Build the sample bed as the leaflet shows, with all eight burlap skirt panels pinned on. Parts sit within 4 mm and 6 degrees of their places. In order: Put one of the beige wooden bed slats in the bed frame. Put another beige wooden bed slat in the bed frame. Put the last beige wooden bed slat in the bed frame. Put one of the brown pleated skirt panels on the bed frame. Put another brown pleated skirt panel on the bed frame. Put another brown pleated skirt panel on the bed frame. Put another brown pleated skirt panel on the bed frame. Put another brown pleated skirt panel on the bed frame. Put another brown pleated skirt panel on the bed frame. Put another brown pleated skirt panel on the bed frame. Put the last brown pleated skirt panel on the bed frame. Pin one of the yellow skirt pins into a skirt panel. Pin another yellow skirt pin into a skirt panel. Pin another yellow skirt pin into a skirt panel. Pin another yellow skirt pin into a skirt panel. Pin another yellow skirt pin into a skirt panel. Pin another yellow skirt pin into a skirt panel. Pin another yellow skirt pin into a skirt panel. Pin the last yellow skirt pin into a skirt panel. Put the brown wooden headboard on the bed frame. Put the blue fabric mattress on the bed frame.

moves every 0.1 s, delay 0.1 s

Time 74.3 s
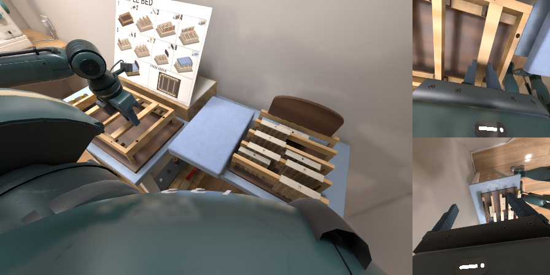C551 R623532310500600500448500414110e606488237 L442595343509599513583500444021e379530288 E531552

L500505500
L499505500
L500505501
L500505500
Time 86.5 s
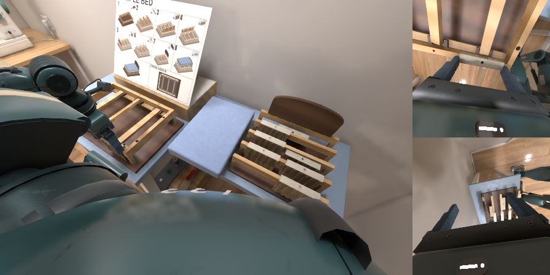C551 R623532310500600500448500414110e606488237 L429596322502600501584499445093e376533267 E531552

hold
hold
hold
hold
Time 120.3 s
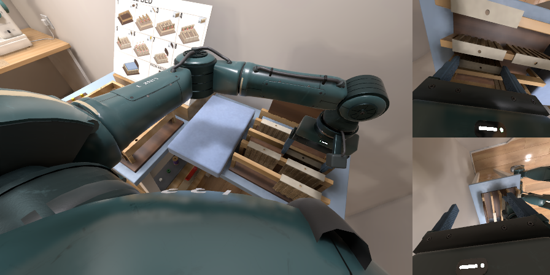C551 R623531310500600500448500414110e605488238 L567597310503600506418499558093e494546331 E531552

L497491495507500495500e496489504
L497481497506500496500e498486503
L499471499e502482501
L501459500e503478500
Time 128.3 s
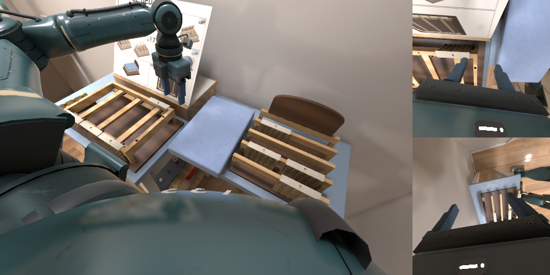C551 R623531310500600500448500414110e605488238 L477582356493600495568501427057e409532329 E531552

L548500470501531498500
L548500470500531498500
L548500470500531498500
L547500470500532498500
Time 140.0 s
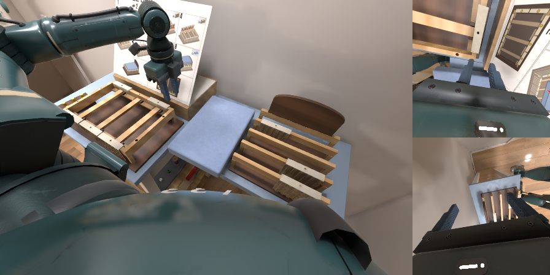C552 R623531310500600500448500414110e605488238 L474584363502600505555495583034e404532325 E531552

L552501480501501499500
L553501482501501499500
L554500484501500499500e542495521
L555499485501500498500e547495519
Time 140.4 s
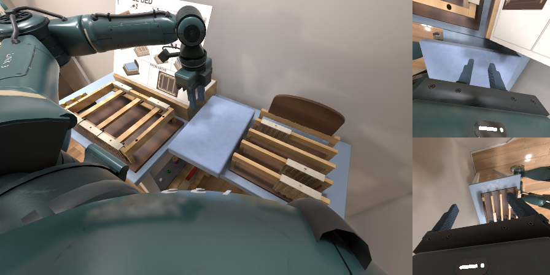C552 R623531310500600500448500414110e605488238 L496584354503600507556493583034e418532335 E531552

L555499486501500498500e548496516
L554501486501500498500e550498513
Re500501500 L554500486502500499500e551497509
L554500486502500499500e552499506
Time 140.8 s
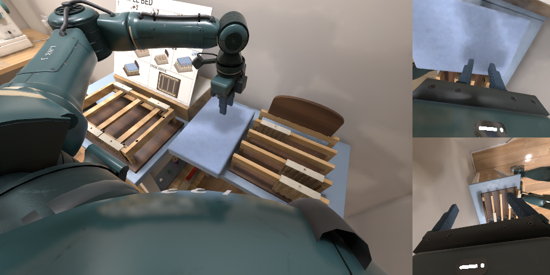C551 R623532310500600500448500414110e605488237 L519585349504600509555490583034e438531342 E531552

L555500486e553499502
L555500486501500498500e553497498
L553503486
L550505487
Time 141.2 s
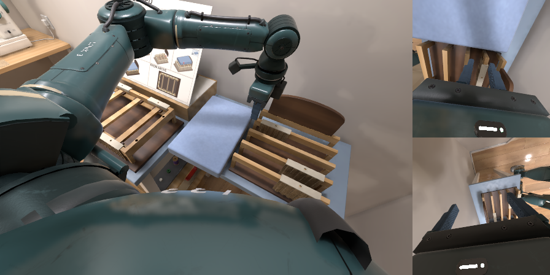C552 R623531310500600500448500414110e605488238 L542584343505599511555488583034e461529343 E531552

L537512490
L523516494
L509513498
hold
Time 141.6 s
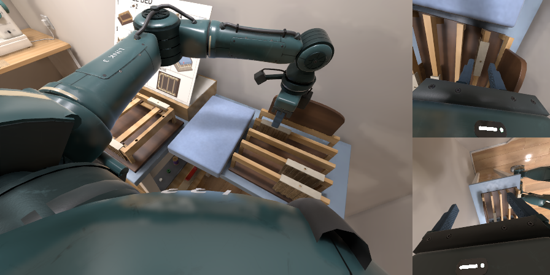C551 R623531310500600500448500414110e605488238 L556589339506599511555488583034e476531340 E531552

hold
hold
L500507500
L500513501
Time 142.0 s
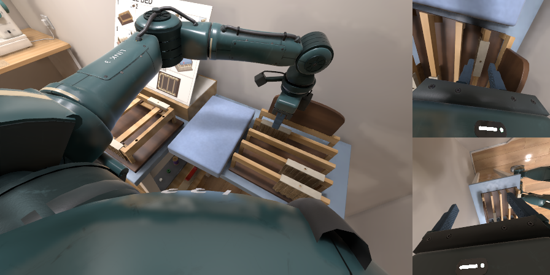C551 R623531310500600500448500414110e605488238 L556590339506599511555487582034e477532340 E531552

L500517501
L500515500
L500510499
hold
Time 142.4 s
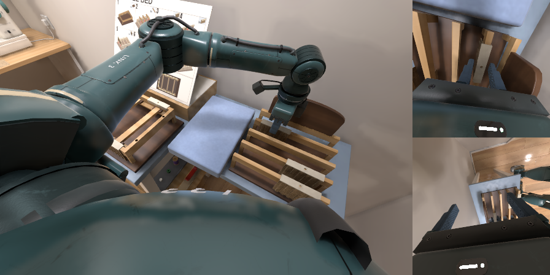C552 R623531310500600500448500414110e605488238 L556596339506599511555487582034e477535340 E531552

hold
hold
L500499501500500500466
hold
hold
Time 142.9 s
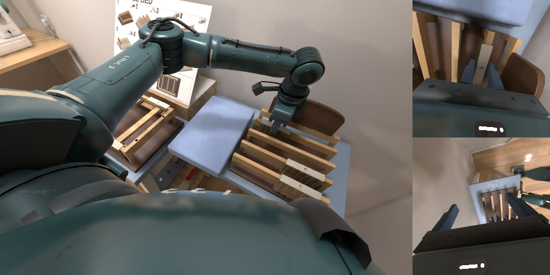C551 R623531310500600500448500414110e605488238 L556597339506599511555487582024e477536340 E531552

L500500500
hold
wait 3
L499487499
L499472499
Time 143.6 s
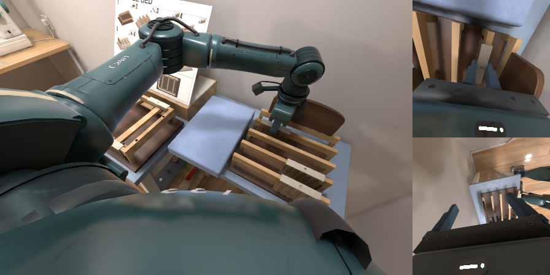C552 R623531310500600500448500414110e605488238 L556596339506599511555487582020e477536340 E531552

L498458498e497476500
L495452497500501501500
L486455501500503500500
L475464506499507500500
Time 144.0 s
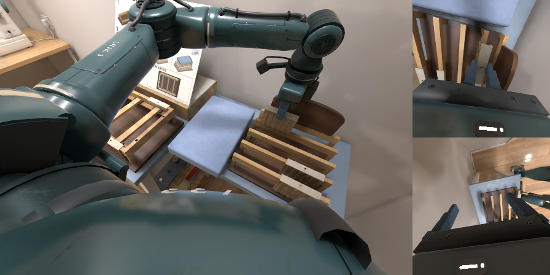C551 R623531310500600500448500414110e605488238 L554578338506599511556487582020e476528340 E531552

L462477511499515500500
L455488513500524500500
L454495513500531500500e450500504
L457499512500534501500
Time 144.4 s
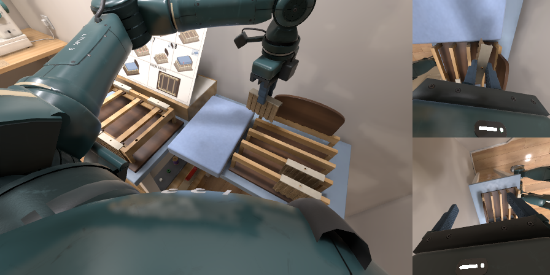C551 R623531310500600500448500414110e605488238 L538570343509599509575487565020e461524343 E531552

L459500511500535501500
L459500511499535501500
L459500511499535501500
L460500510500535501500
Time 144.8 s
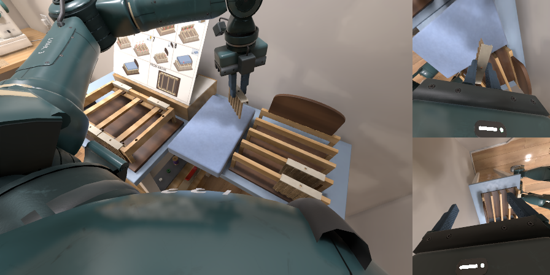C552 R623531310500600500448500414110e605488238 L520569348511599503597489520020e442526342 E531552

L460500510500535500500
L459500510500535501500
L459500511500535501500e470502489
L459500511500535501500e471502488
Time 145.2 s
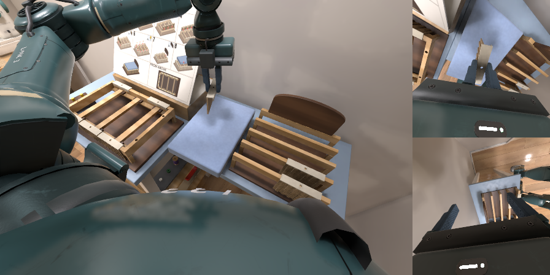C552 R623531310500600500448500414110e605488238 L503569352510599497595490470020e427529338 E531552

L459500511501535500500e473501487
L459500511501535500500
L459500512501536501500
L459500513500536501500
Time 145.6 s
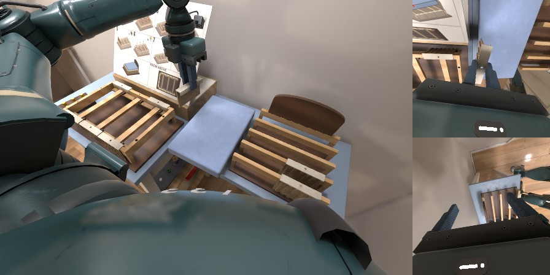C551 R623531310500600500448500414110e605488238 L486570356507600493569490428020e415530333 E531552

L459501514500535501500
L460500516501535501500
L461500518501535501500
L462500520501535500500
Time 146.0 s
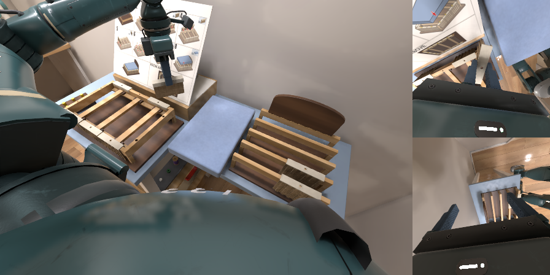C552 R623531310500600500448500414110e605488238 L469570363502600492525491404020e407532328 E531552

L463500522501535500500
L464500523501536500500
L463502526501535500500
L462504529501533500500
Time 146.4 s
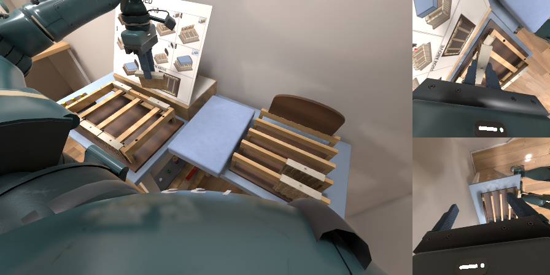C551 R623531310500600500448500414110e605488238 L454570372498600492475492404020e403533324 E531552

L462512529501525500500e497499496
L467521525501517500500
L478534515501509501500
L489543504
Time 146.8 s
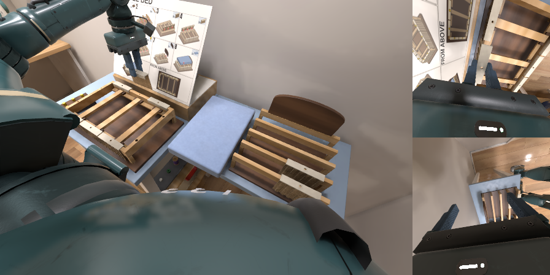C551 R623531310500600500448500414110e605488238 L439576383496600494446493416020e401533323 E531552

L496541498
L498532496
L499518497
hold
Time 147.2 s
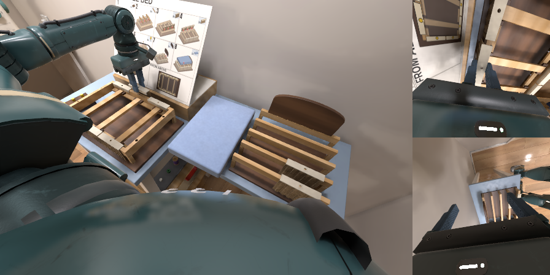C552 R623531310500600500448500414110e605488238 L437592382495600494445492417020e400536322 E531552

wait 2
L500500500
L499501498
L498502497
L497502497
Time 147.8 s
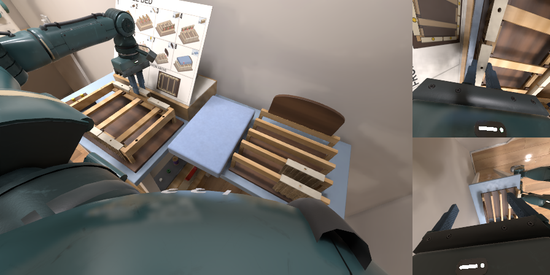C552 R623531310500600500448500414110e605488238 L437593382495600494445493417020e399536321 E531552

L498502498
L499504499
L500505499
L500506500
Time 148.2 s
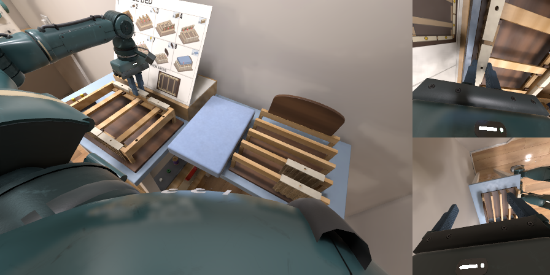C551 R623531310500600500448500414110e605488238 L436594381495600494445493417020e398536320 E531552

L500505500
L500505500
L500504500
hold
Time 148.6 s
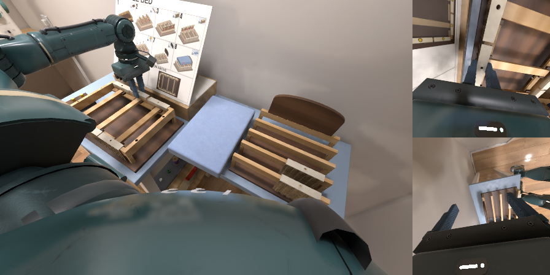C552 R623531310500600500448500414110e605488238 L436596381495600494445493417020e398537320 E531552

hold
hold
L500500500500500500514
hold
hold
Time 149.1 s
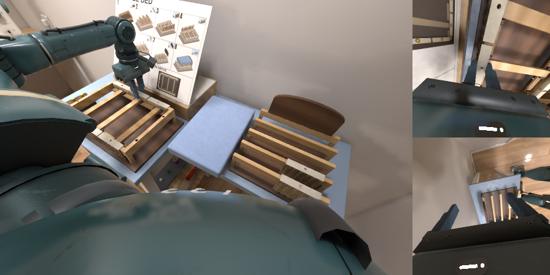C551 R623531310500600500448500414110e605488238 L436597381495600494445493417020e398537320 E531552

hold
hold
hold
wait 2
L500488500
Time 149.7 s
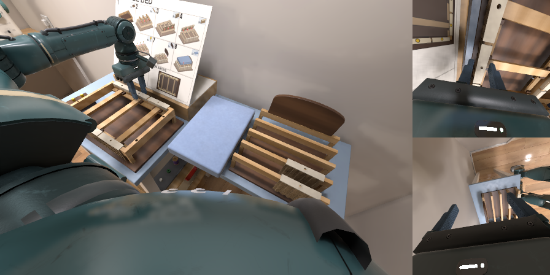C551 R623531310500600500448500414110e605488238 L436597381495600494445493417034e398537320 E531552

L502476499
L512472493
L524476485
L535485478500500499500
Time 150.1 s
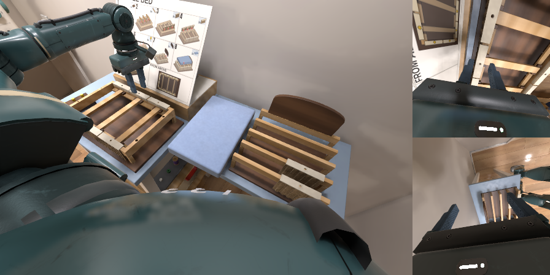C551 R623531310500600500448500414110e605488238 L439588379495600494445493417034e398536320 E531552

L543493474501500499500
Re500500501 L547499471e508497508
L548500470
L548500471500500499500
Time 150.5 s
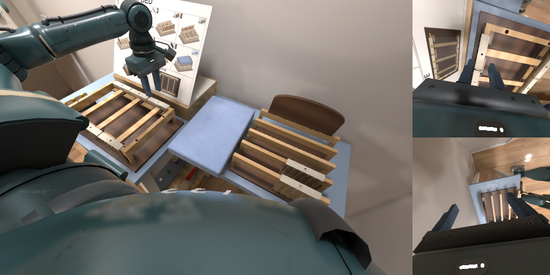C551 R623531310500600500448500414110e605488238 L457585368496600496445494417034e400535322 E531552

L548500470
L548500470501500499500
L548500471
L548500471
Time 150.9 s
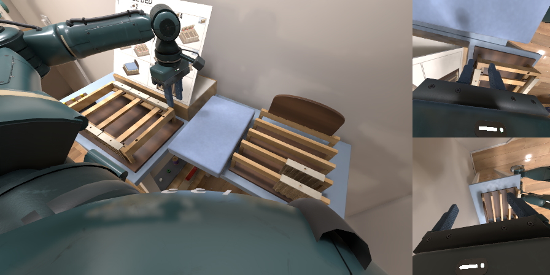C552 R623531310500600500448500414110e605488238 L477585355497600497445496417034e407535328 E531552

L548500471500500499500e532498520
L548500470e536497519
L547500470501500499500e539498517
L548500471501500499500e543500516
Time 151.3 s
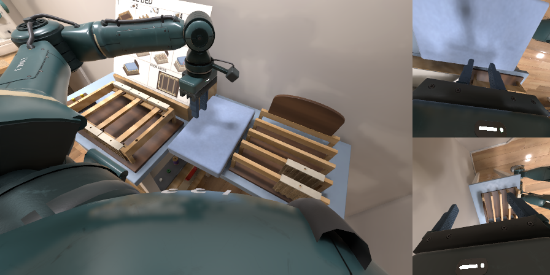C551 R623531310500600500448500414110e605488238 L497585343497600498445496417034e421535337 E531552

L548500471e546500513
L548500471500500499500e548500511
L547500470501500499500e550500508
L547500471e550499504
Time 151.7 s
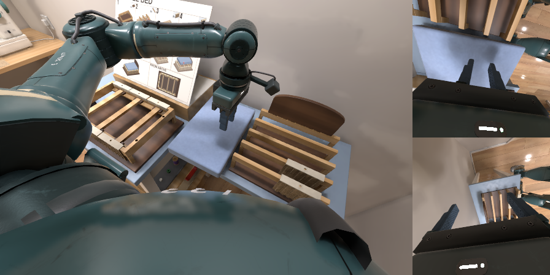C552 R623531310500600500448500414110e605488238 L517585331498600499445498417034e441535343 E531552

L548500470500500499500
L548500470500500498500
L548500470
L547500471501500499500
